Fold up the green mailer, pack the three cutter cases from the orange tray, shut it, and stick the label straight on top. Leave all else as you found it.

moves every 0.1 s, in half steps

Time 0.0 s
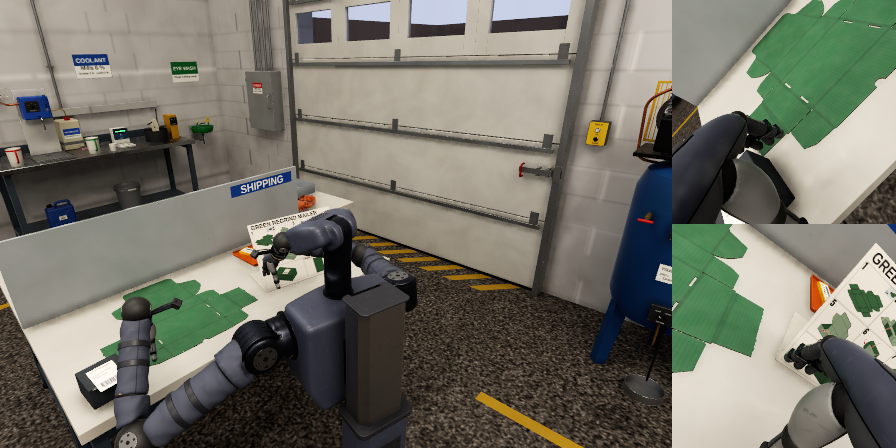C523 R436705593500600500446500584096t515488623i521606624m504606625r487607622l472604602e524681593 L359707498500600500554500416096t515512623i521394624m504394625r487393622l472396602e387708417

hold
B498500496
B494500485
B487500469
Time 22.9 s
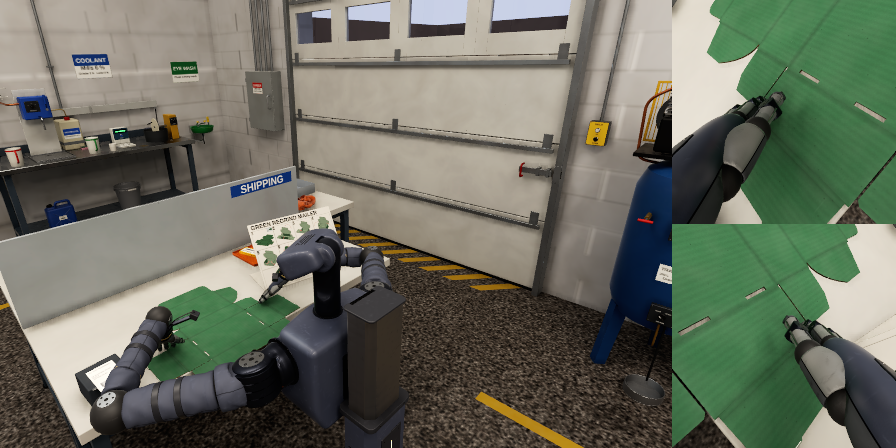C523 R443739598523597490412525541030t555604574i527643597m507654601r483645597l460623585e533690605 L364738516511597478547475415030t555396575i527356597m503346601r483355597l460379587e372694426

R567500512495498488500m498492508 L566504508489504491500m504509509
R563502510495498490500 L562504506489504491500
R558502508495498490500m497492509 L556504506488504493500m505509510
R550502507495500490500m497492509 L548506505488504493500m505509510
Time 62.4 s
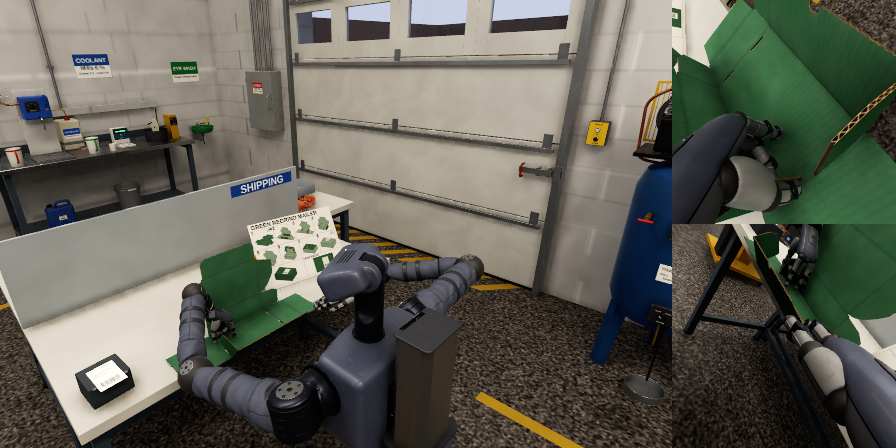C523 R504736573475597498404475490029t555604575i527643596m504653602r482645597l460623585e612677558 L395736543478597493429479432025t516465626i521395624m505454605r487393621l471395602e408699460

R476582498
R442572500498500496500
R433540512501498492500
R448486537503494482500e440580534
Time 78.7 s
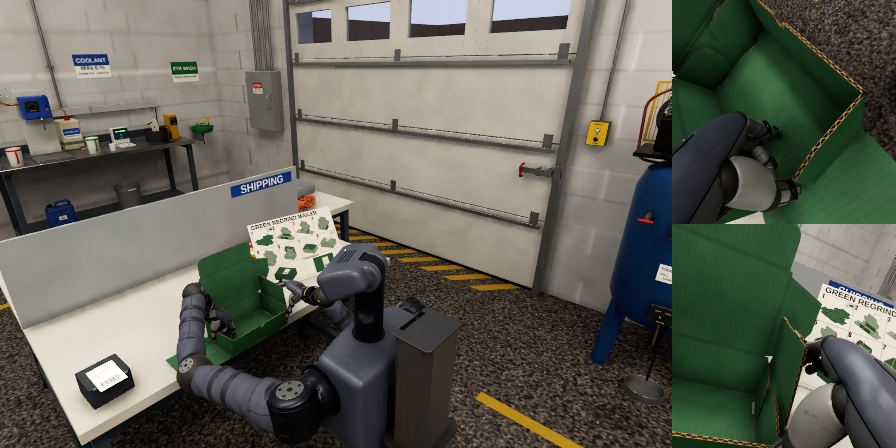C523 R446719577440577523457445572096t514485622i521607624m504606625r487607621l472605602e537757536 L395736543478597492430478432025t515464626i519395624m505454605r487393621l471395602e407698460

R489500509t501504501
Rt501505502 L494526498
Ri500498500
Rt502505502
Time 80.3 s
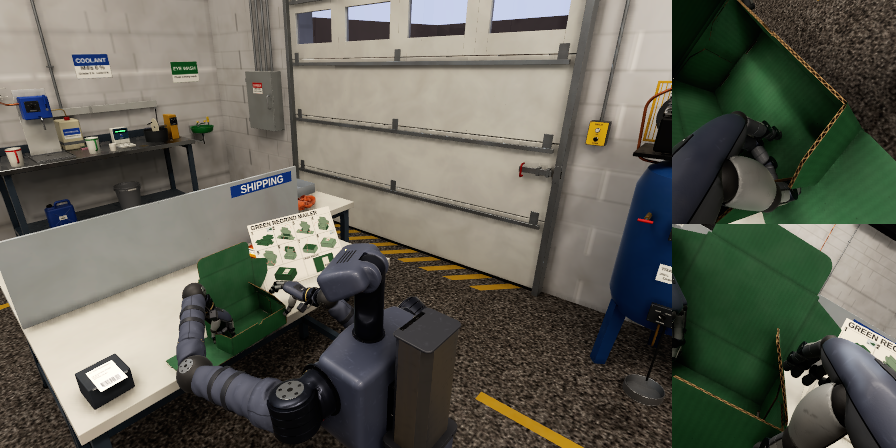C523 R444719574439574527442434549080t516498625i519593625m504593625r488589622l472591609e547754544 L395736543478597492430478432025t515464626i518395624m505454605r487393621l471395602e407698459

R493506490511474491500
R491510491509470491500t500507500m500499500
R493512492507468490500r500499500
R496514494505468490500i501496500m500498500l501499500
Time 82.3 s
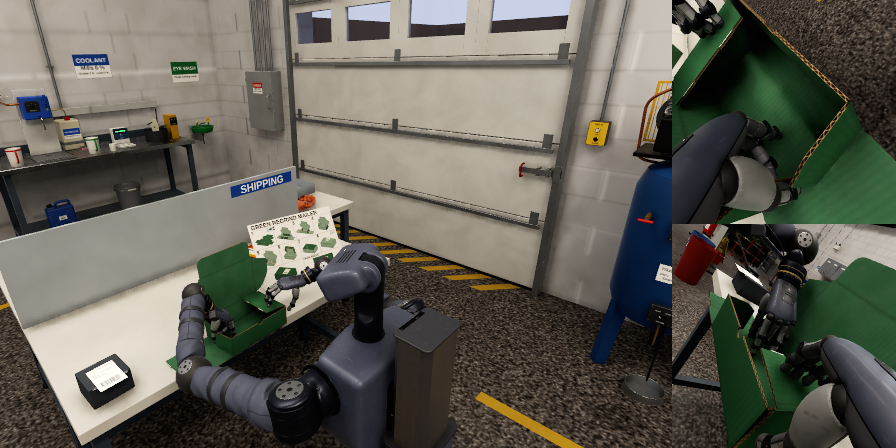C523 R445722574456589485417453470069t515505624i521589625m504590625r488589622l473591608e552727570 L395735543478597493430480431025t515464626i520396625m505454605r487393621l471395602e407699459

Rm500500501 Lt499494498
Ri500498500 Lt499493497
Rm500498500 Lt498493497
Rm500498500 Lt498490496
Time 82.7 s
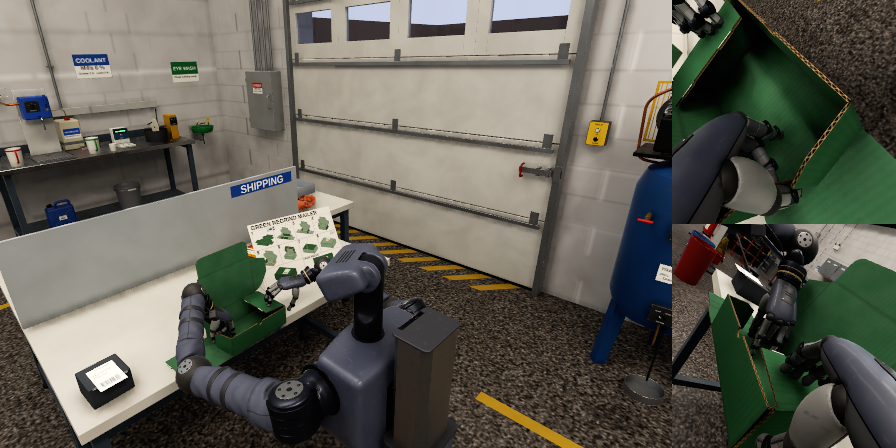C523 R445722574456589485417453470069t515505624i521588625m504590625r488589622l473591608e552727570 L394735543478597493430479431027t515468626i520395625m505456604r487393621l471395602e407698459

Ri501499500m500498500 Lt499485495
Rm500497500 Lt500480494
R498504500 L498508500498500500500
R496506500500496496500 L496520498494500502500
R490506501500490494500m501497500 L496528496494500504500t498491498
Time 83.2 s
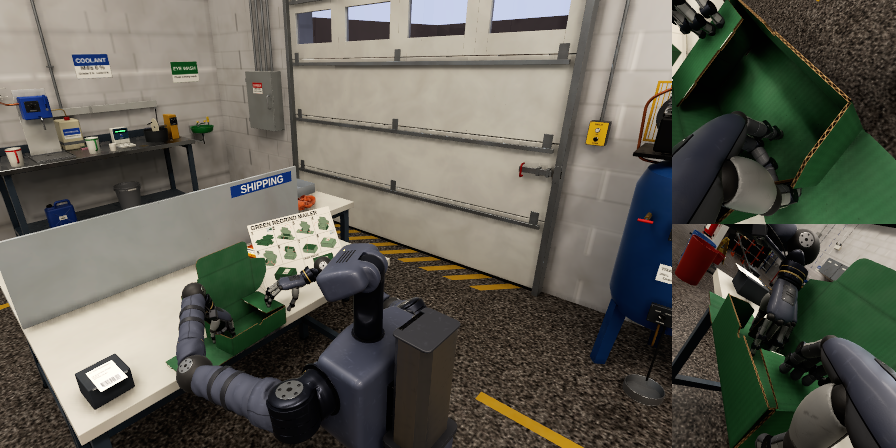C523 R445723573457589484417454469068t515505624i521588625m503589625r488589622l473591608e551727570 L395735543478597492430478432026t515466625i520395624m505455604r487393621l471395602e407698460

R482506503500478494500 L496530496494500504500t500483495
R476508504500468496500 Lt500479493
R472506506502466496500i499501500 Lt501477492
R476504506502470496500 Lt501476492
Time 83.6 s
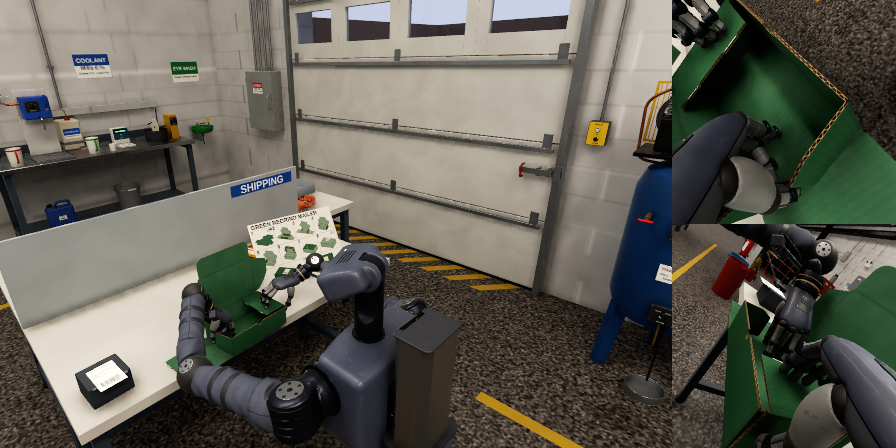C523 R441723573463590477424457452067t515505624i521588625m505587625r488589622l473591608e540723571 L395736543478597492430479432026t514466626i519394624m505455604r487393621l471395602e407698460

R486504505500484496500 Lt501474491
R494504504500496498500m500501500
hold
hold
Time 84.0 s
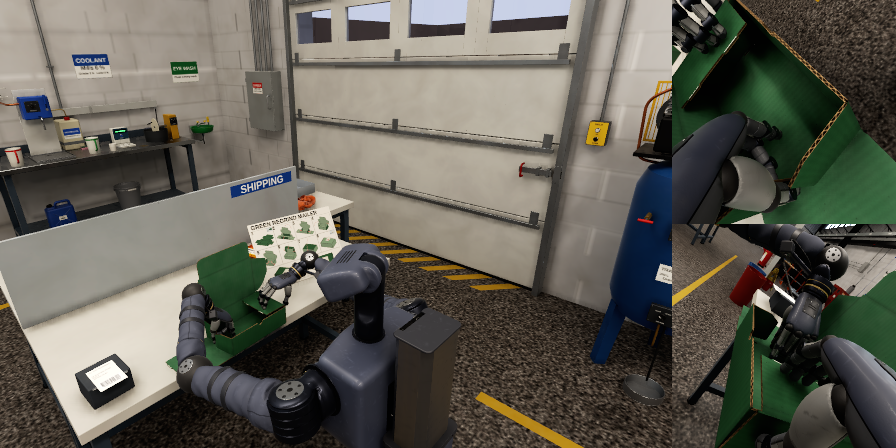C523 R440723574466591475427458446068t515505624i521588625m505587625r488589622l473591608e536721571 L395736543478597492430479432025t514464626i519394624m505454605r487393621l471395602e407698459

Rm499501500
R494506504500496498500t500505500i500495500m499496500r500495500l500495501
R488508505505486492500t500515500i500493500m500496500
R484510505511478487500t501527498i500487500m500493500r500495500l500495501
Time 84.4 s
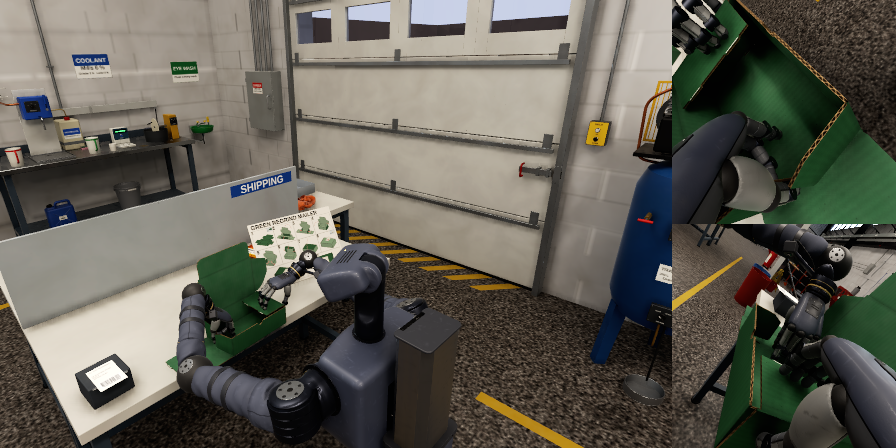C523 R439723574469592475429460442063t516508624i521584625m504586625r488585622l473587609e533719571 L395736543478597492430479432025t514464626i519395624m505454605r487393621l471395602e407698460

R488514501515478483500t500519499i500494500m500496500
R492514497513482485500t499516499i500496500m500495500r500496500l500496500
R492512495506490492500t498508499i501500500m500499500
R492510495502496498500t497504500i500502500
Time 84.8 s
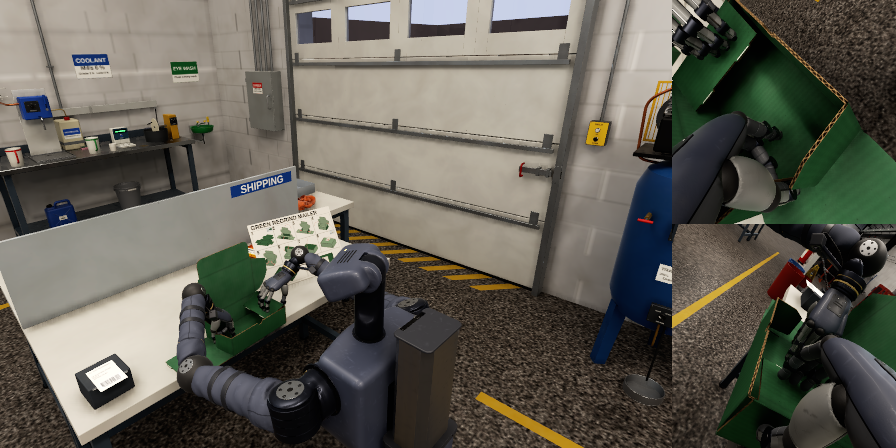C523 R439725574481596480433472431052t518513624i521579625m504582625r488581622l473582609e527713571 L395736543478597492430479432025t514464626i519395624m505454605r487393621l471395602e407698460

R492508497m500501500
hold
R492508499502500498500t499506500 Lt498494497
R494512502506500494500 Lt498493497
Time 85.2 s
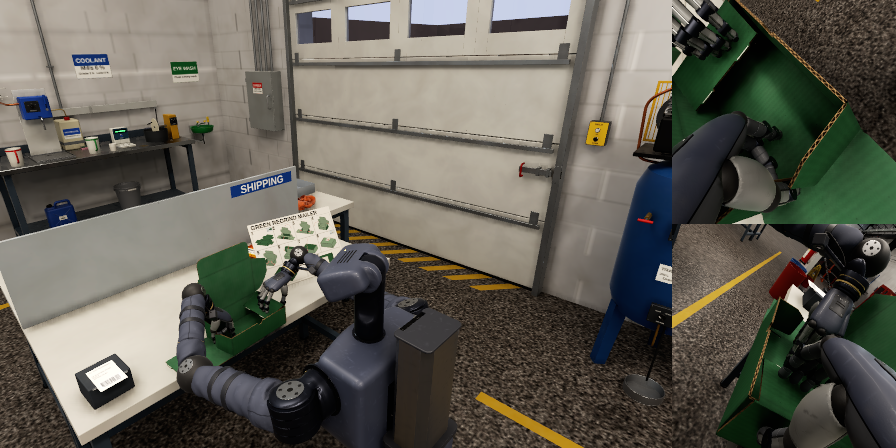C523 R439725574482596481434474430056t516511625i521581625m504583625r488580622l473582609e527713571 L395736543478597492430479432026t514465626i519395624m505454605r487393621l471395602e407698460

R496516502509498489500 Lt498493497
R496524504513498485500t500508499i500497500m500497500r500498500l500499500 Lt499488496
R498528504515498485500i500496500m500496500r500497500l500497500 Lt500483494
R500528504515496487500i500495500m500496500r500496500l500497500 Lt500478493
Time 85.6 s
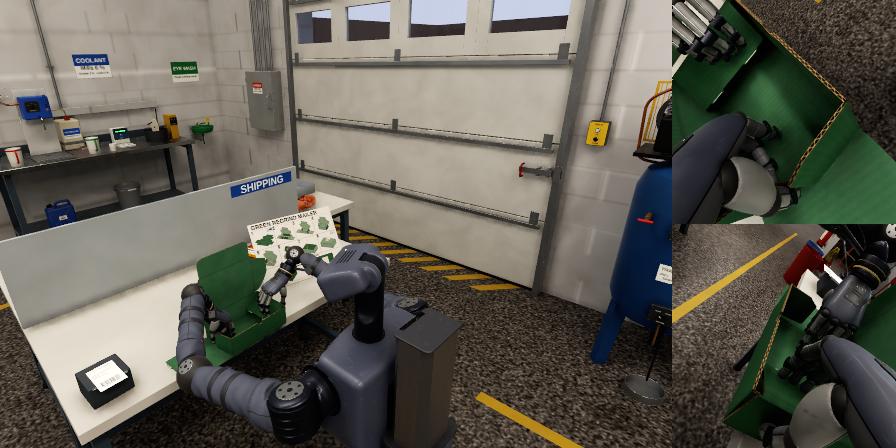C523 R440729575491599490433486427049t516516624i520579625m504581625r488579622l473580609e525711571 L395736543479597492430479431027t514467625i519394624m505456604r487393621l471395602e407699459

R500526502513496487500t501506500i500496500m500496500r500496500l500497500
R500526504513498487500i500496500l500497500
R500524504513498489500t500505500i500496500m500497500r500497500l500497500 Lt499490497
R500522504513496489500t500505499i500495499m500497500l500497500 Lt500483494
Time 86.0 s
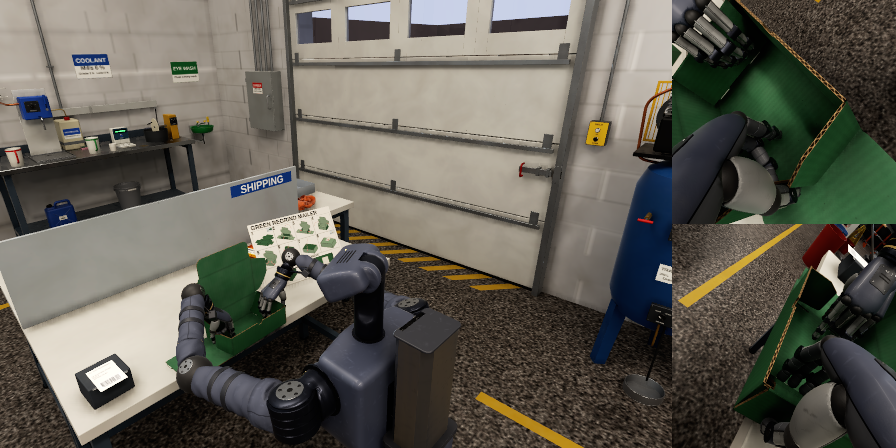C523 R440733575500600500434499425041t517520624i520576625m504577625r488575622l472576609e523710571 L394736543479597492430479431027t514466625i519394624m505455604r487393621l471395602e407698459

R500520506511496489500t500505499m500497500l500497500 Lt501479493
R500512506506498494500i500496500m500497500r500498500l500497500 Lt502475491
R502506506t500504500i500496500 Lt502472490
Rt500506500i500495500m500497500r500498499l500498500 Lt502470489
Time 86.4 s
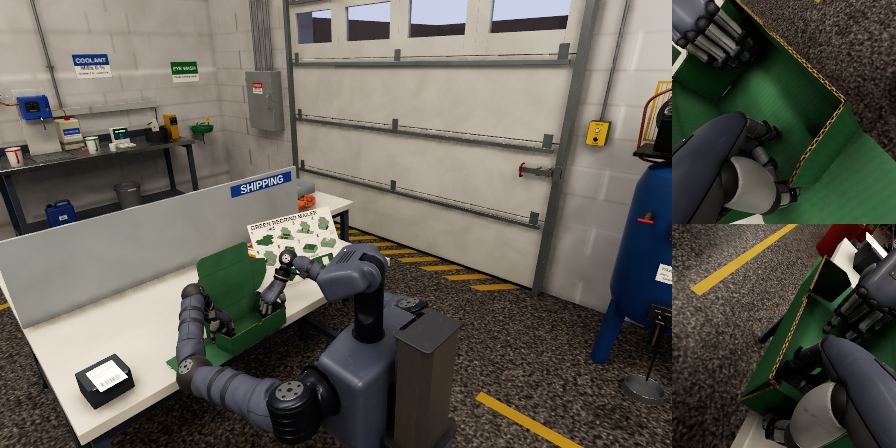C523 R441735576504600505436507424034t517524623i520572625m504574625r488572622l472573609e522709571 L395736543479597492430479432026t514465625i519394624m505454604r487393621l471395602e407698459

R500504506496500502500t499508499m500497500l500498500
R498502504494500504500t499508498i500495499m500496499r500499500l500497500
R498502504492500505500t500509498i500494499m500496499l500497500
R500500506489500509500t500510498i500493499r500499500
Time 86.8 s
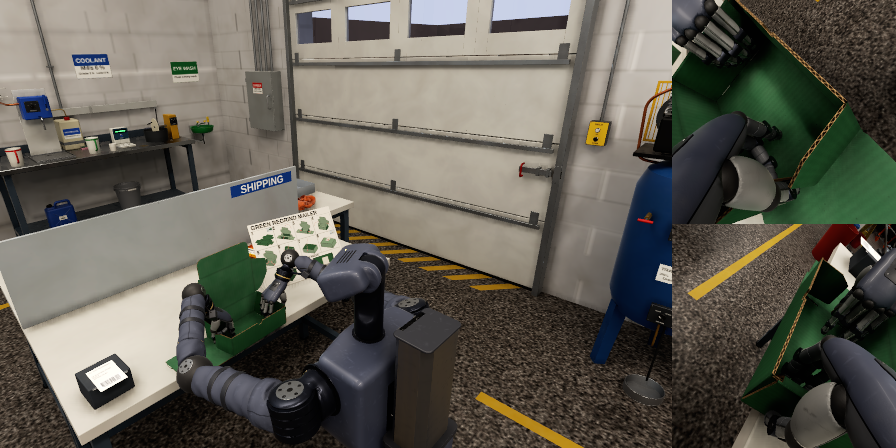C523 R442735577502600501435502424027t516528623i520570625m504570624r488571621l472570609e523710571 L395736543478597492430479432025t514463625i519395624m505453605r487393621l471395602e407698460

R501500508487500511500t501511498m500497500r500498500
R503500510485500513500t501512497i500494499m500496500l500498500
R501500510483500513500t501513496i500493498m500496499l500497500
R501500510483500513500t501513496i500491498m500495499r500498500
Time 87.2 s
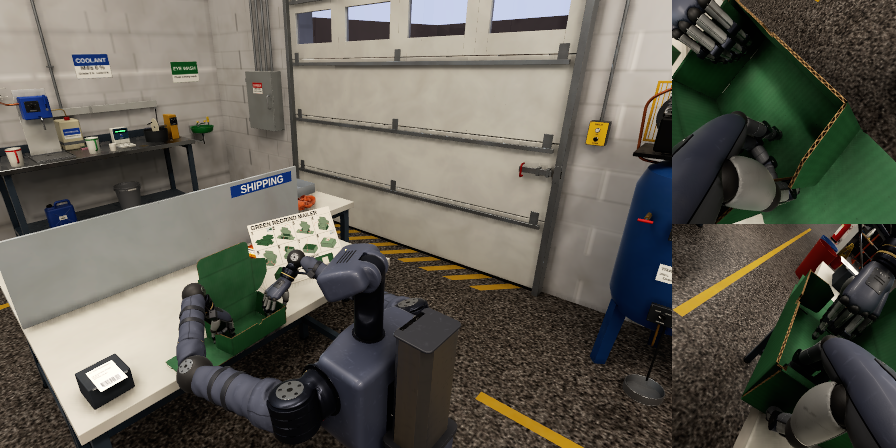C523 R442735578492599490436488424020t516532623i521567625m504568625r488569621l472567609e526713571 L395736543478597492430479432024t514463625i519395624m505453605r487393621l471395602e407698460

R501500508485500511500t501513496i500490498m500494499l500498500
R501500508487500509500t501514496r500498500
R501500508490500507500t501516495i500489497m500493498r500498499l501498500
R500500506496500504500t501517494i500488496m500493497r500497499
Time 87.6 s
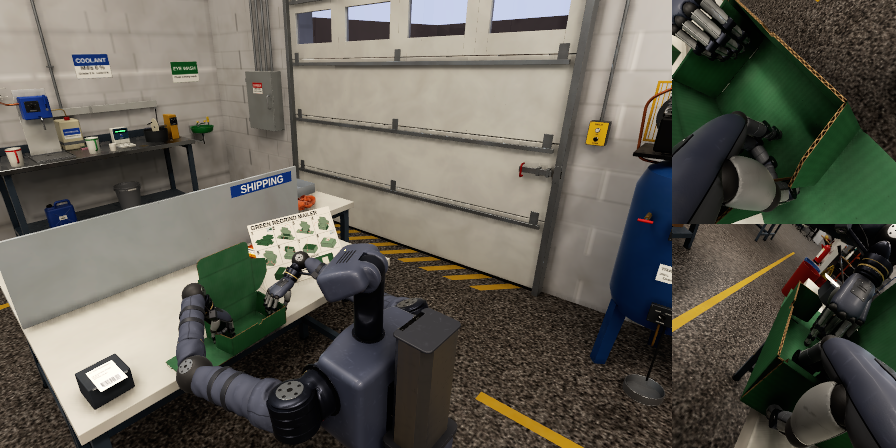C523 R443734578485597481437476426018t517534623i521566625m504567625r488568621l472566610e527715571 L395736543478597492430479432025t514463625i519394624m505453605r487393621l471395602e407698459

R498500504502500498500t501518494i499487496m500492497l501497499
R498502502506500494500t501518493i499487496l500497499
R496504500511500491500t501519493i499487496m501492498
R496504500513502489500t502521492i500487496e498484506
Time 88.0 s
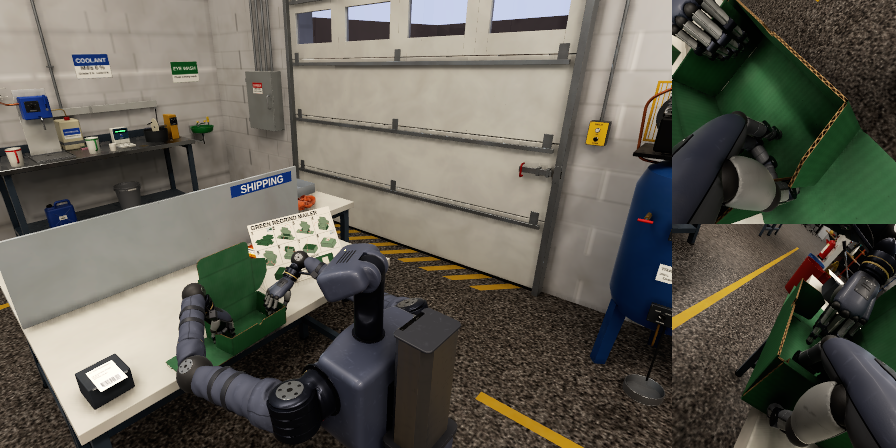C523 R443735578488598486437481425014t516535623i520564625m504564625r488566621l472564609e527714571 L395736543478597492430479432025t514463625i519394624m505453605r487393621l471395602e407698459

R496506500513502489500
R496510500511500489500t502524490i500486496m500492497r500498500
R496514500509500491500t502525489i499485495m500491497
R496516502509500491500t503526488
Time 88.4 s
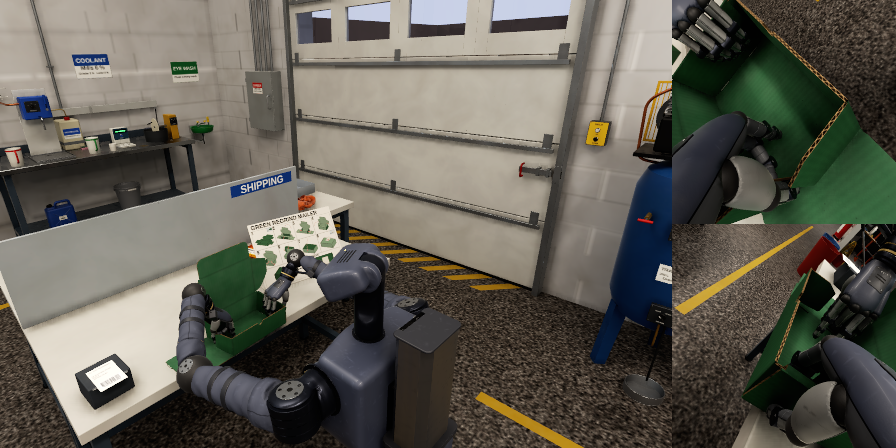C523 R443735578495600494436492424013t516535623i521563624m504563624r488564621l472563609e526711572 L395736543478597492430479432025t514463625i519394624m505453605r487393621l471395602e407698460

R496518502506500492500t503528487i500485495r500498500
R498518502504500494500
R498518504t503530486i500484495r500498500l500499500
Rt503531485m500492497r500497499
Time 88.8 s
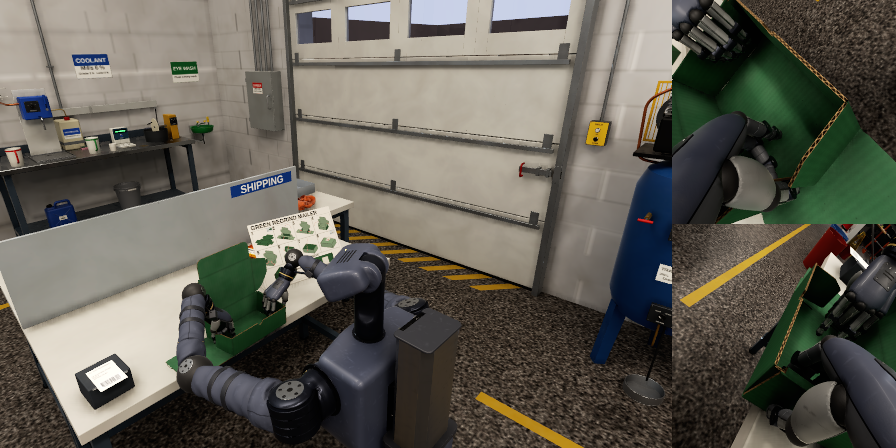C523 R442735578497600498435496424013t517535623i521562624m504563624r488563621l472563609e525710572 L395736543478597492430479432025t514463625i519394624m505453605r487393621l471395602e407698460

Rt503532484m500492497
hold
Rt504533483i499484494l500499500
hold
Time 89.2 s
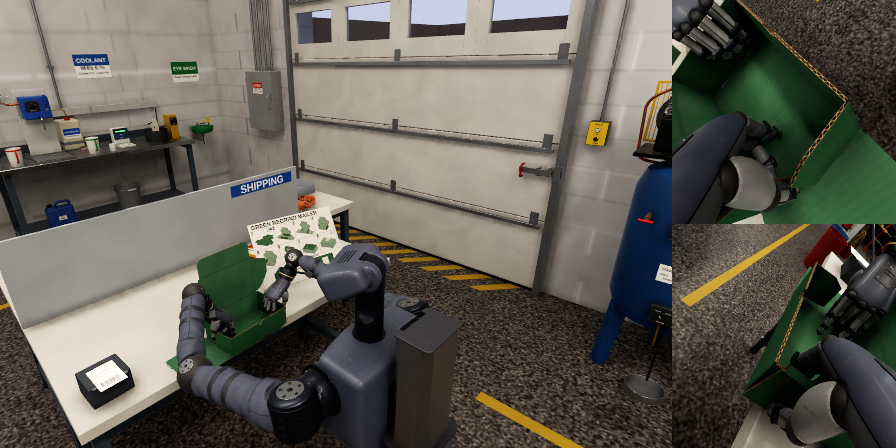C523 R443735578497600498435497424008t517537623i521560624m504560623r488561620l472562609e525710572 L395736543478597492430479432025t514463625i519395624m505453605r487393621l471395602e407698460

Rt504534482i499483494m501492498r500498500
R492510495500500498500t504532483i499484494m501492498l500499500
R487504489504500494500t504532482r500498500
R485502487t504534481i498483493m500492497r500497500
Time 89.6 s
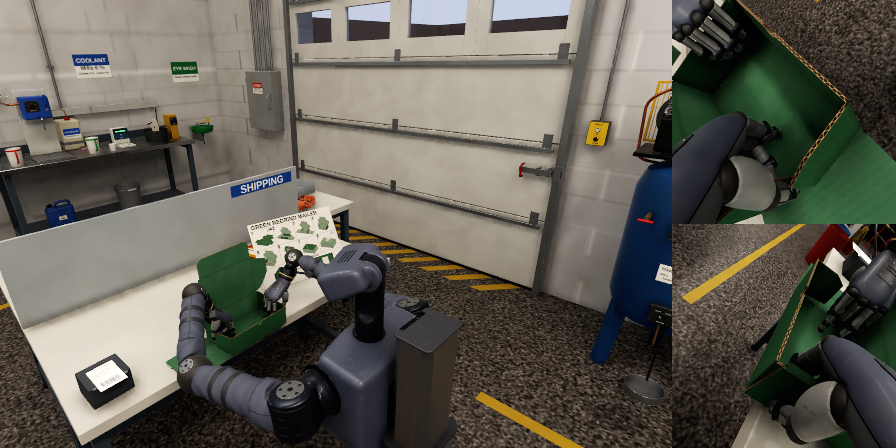C523 R443735579499600499435499424003t517539622i522557624m504558623r488560620l472561609e525710572 L395736543478597492430479432024t514463625i519395624m505453605r487393621l471395602e407698460

R489500491496498502500t505535480l501499500
R492500495487498509500
R494500500483500513500i500485493r500497499
R496498502481500515500
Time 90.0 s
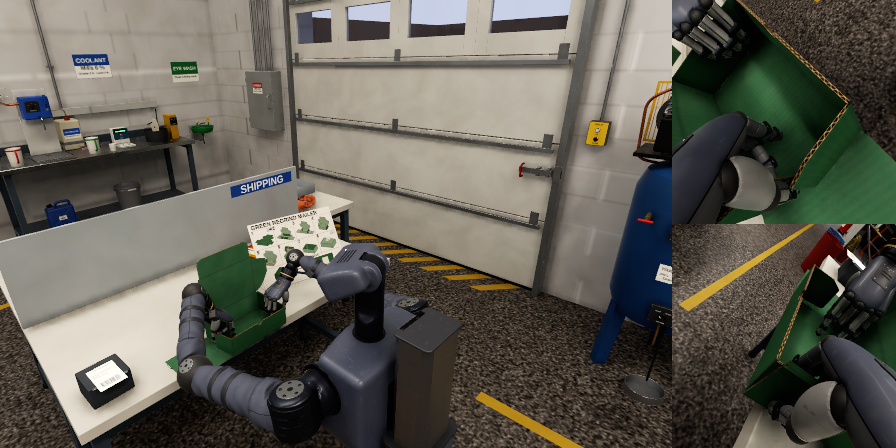C523 R443735578495600494435492424003t517539622i520557624m504557624r487558621l473560609e526711572 L395736543478597492430479432024t514463625i519396625m505453605r487393621l471395602e407698460

R496498502483500515500
R496498504485500513500
R496498504487500511500
R496496502489500509500
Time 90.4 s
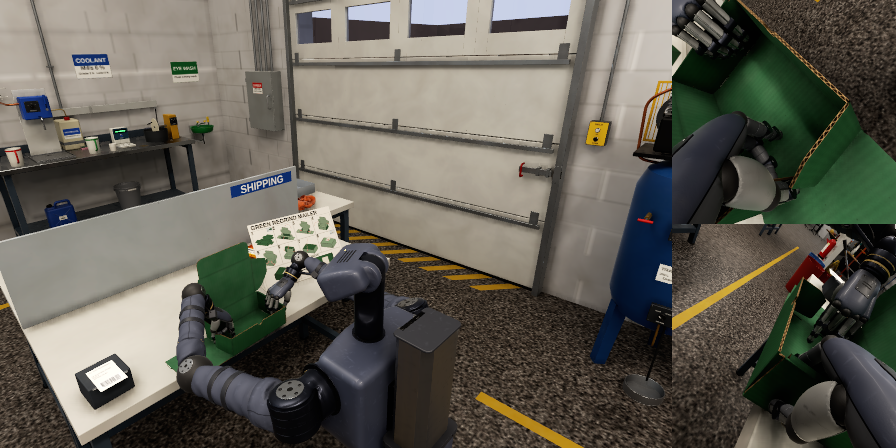C523 R443735579487598483437479425003t517540622i521558624m504558624r487559621l473561609e528714571 L395736543478597492430479432024t514463625i519395624m505453605r487393621l471395602e407698459

Rt504533481i499483492r501495498l500498500
R494498500500502500500
R492498497506502494500
R492500497508502493500
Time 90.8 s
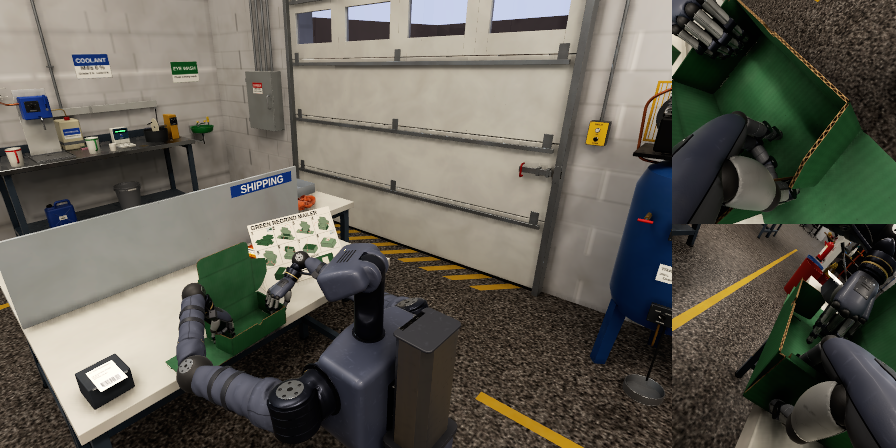C523 R443735579487598484437480425003t516540622i520558624m504558624r488559621l473561609e528714571 L395736543478597492430479432024t514463625i519395624m505453605r487393621l471395602e407698459

R492502497511500491500l500497499
R490504497513500491500
R490506497511502491500
R492510497509502491500
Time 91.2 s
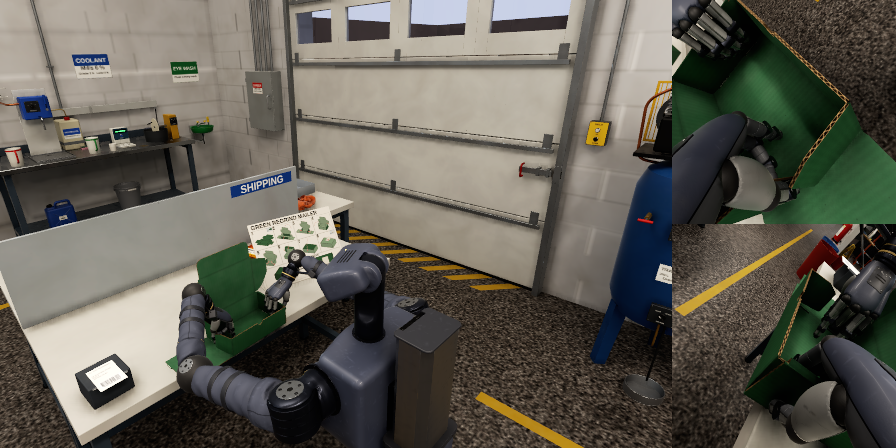C523 R443735578493599492436490424003t516539622i520557624m504558624r488558621l473559609e526712572 L395736543478597492430479432024t514463625i519395624m505453605r487393621l471395602e407698460

R492512497508500493500
R492514497506500494500
hold
hold
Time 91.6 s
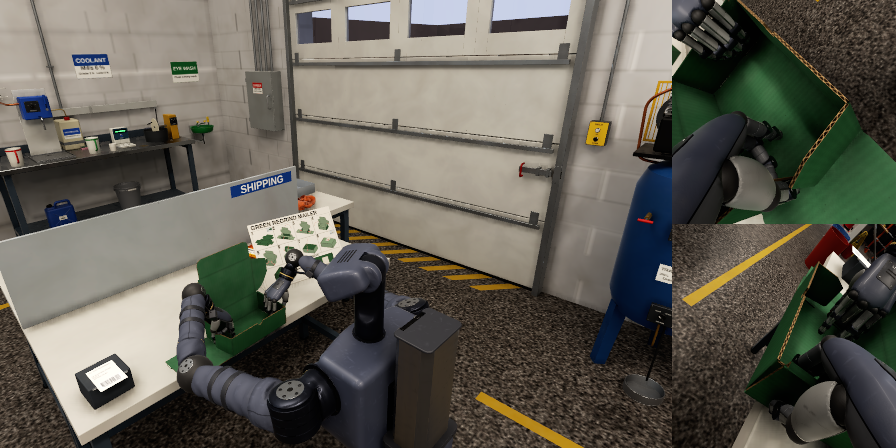C523 R443735578498600498436497423003t516539622i520557624m504558623r488558620l473559608e525711572 L395736543478597492430479432024t514463625i519395624m505453605r487393621l471395602e407698460

R494512500t503521490i500490496m500496498r500498499
R494508500t500504499i500498500m500499500r500499500
R494506500t500499500i500501500m500501500r500501500l500501500
R494498502t500498500i500503500m500503500r500503500l500503500
R490470503502502496500t500498499i500504500m500504500r500504500l500505500
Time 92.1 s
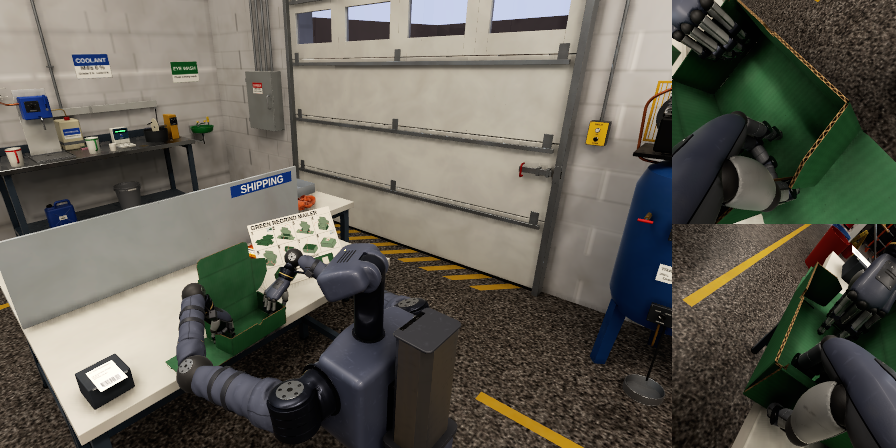C523 R443734578499600498435498424009t516535623i520560624m504560624r488560620l473561608e525710572 L395736543478597492430479432024t514463625i519395624m505453605r487393621l471395602e407698460

R486438507504500494500t500494500i500507500m500506500r500506500l500509500
R487422509506500494500t499492501i500505501m500505501r500506501
R491424511504500494500t499492501i501504501m500504501r500505501l500505501
R505452522500500498500t499496501i501502501
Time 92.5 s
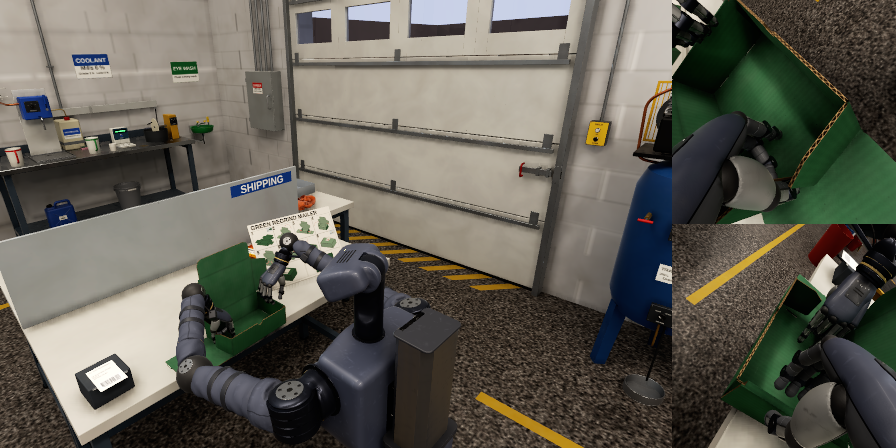C523 R441717580502600502436503424024t515527624i520566625m504566624r488567621l473569609e519700572 L394736543478597492430479432025t514463625i519394624m505453605r487393621l471395602e407698459

R516482531496500504500m500502501e513482511
R514508525
R503522510i500501500
R496528502r500501500
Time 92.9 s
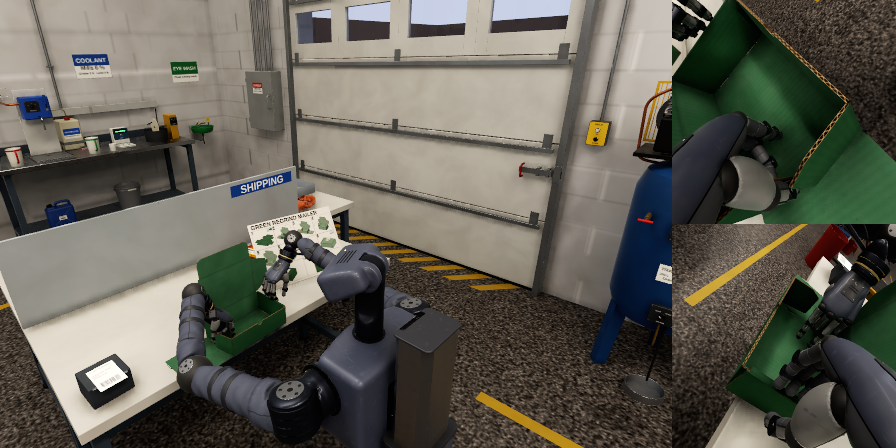C523 R444718583500600500435500424025t515526624i521566625m504567625r488567621l473569609e521699573 L395736543478597492430479432024t514463625i519395624m505453605r487393621l471395602e407698460

R496526502l500501500
R498534504
R500542506i500503501
R499542508i500505502m500503501
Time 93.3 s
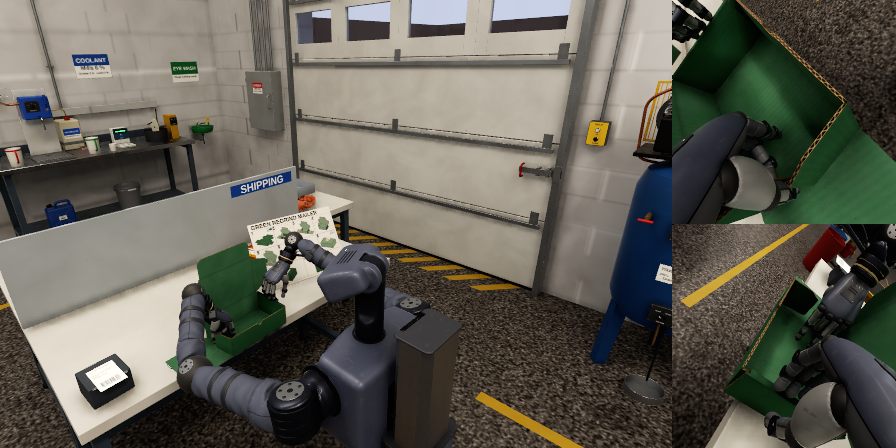C523 R443719583498600500436498424023t515526624i521563623m504565624r487568621l473570609e522700573 L395736542478597492430479432025t514463625i518394624m505453605r487393621l471395602e407698460

Ri501506503
Ri501507503m500505502
Ri501508503
Rm500505502
R501536508502502494500t500495500i501515503m501510502r500505500l500505500
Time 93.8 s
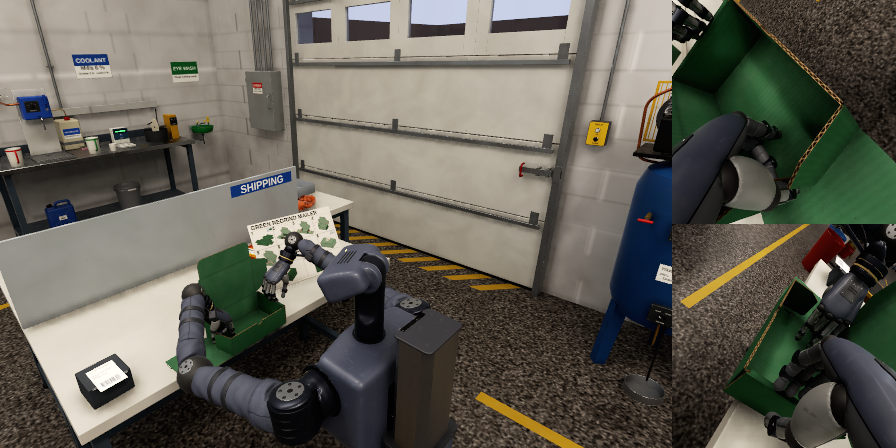C523 R443719583498600499435498424024t515526624i521564624m504566624r487568621l473570609e522700573 L395736542478597492430479431025t514463625i518394624m505453605r487393621l471395602e407699460

R503510510502508494500t500487500i501526502m501519502r500513500l500513500
R507480512502514494500t500484500i501532500m501522501r500514500l500515500
R507452510502518496500i500521499m500517499r500511500
R507436508502518498500i499500499m499503499
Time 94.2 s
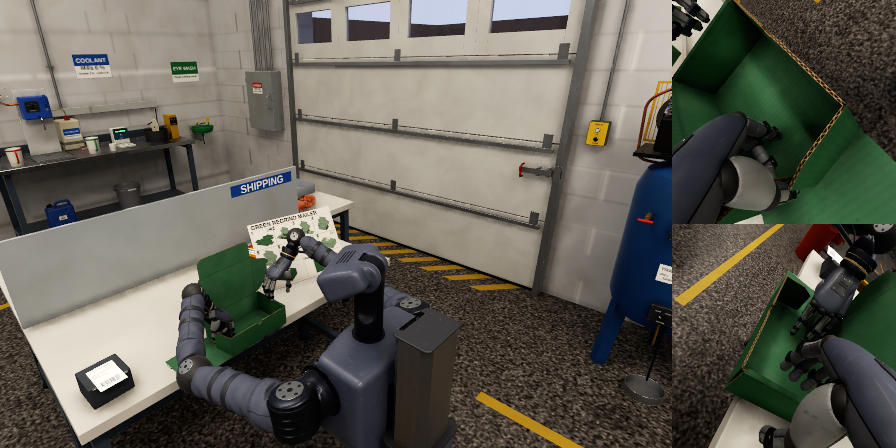C523 R445713584500600500429500430065t515511624i522594625m505588626r487583621l473586610e524698574 L395736543479597492430479432024t514463625i518395624m505453605r487393621l471395602e407699459

R504460506500510500500i499491500m499497499
Rm499495500
Ri500496500
hold
